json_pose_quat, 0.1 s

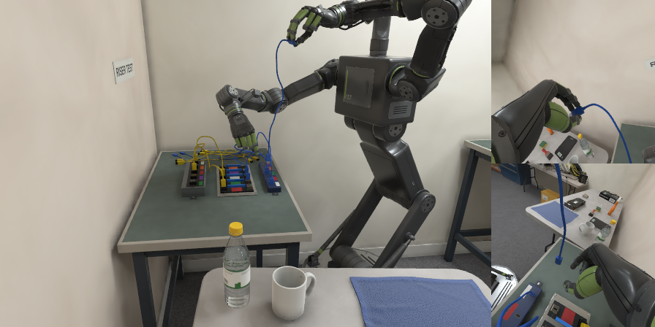R 544 22 184, -31 7 -95, 17 99 2, 15, tips 15 25 124, 15 69 125, 7 43 74, -10 40 66, -22 40 59. L 466 136 555, 67 2 -74, -69 -34 -64, 12, tips 14 -31 124, 24 -59 125, 6 -59 125, -10 -43 56, -22 -42 50. Base. Camera 983 1047 553, -34 -87 -35, -93 37 -1
{"right": {"position": [0.544, 0.022, 0.184], "rotation": [0.162, -0.082, -0.983, -0.023], "gripper": 0.015, "thumb": [0.015, 0.025, 0.124], "index": [0.015, 0.069, 0.125], "middle": [0.007, 0.043, 0.074], "ring": [-0.010, 0.040, 0.066], "little": [-0.022, 0.040, 0.059]}, "left": {"position": [0.466, 0.136, 0.555], "rotation": [0.215, -0.766, 0.533, -0.288], "gripper": 0.012, "thumb": [0.014, -0.031, 0.124], "index": [0.024, -0.059, 0.125], "middle": [0.006, -0.059, 0.125], "ring": [-0.010, -0.043, 0.056], "little": [-0.022, -0.042, 0.050]}, "base": [0.000, 0.000, 0.000]}

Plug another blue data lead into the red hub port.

{"right": {"position": [0.544, 0.022, 0.185], "thumb": [0.015, 0.026, 0.124], "index": [0.015, 0.068, 0.125], "middle": [0.006, 0.043, 0.075], "ring": [-0.010, 0.041, 0.066], "little": [-0.021, 0.040, 0.059]}, "left": {"gripper": 0.000, "thumb": [0.016, -0.044, 0.120], "index": [0.023, -0.053, 0.123], "middle": [0.006, -0.053, 0.123], "ring": [-0.010, -0.043, 0.055], "little": [-0.021, -0.041, 0.051]}}
